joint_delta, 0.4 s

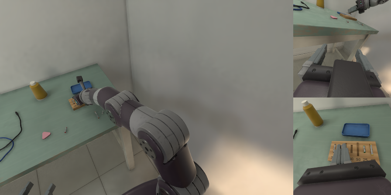R joints -10 32 61 32 -77 -5 -106, 712 -54 856, 79 22 -57, 26 -96 -1, 5. L joints 48 55 43 98 -85 -83 -10, 393 227 757, 77 -63 -13, -61 -78 12, 94. Torso joints 601. Camera 10 -42 1477, 58 -37 -73, -54 -84 0

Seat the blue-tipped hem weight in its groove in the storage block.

R464571488404540635542495 L500500500500499500500500
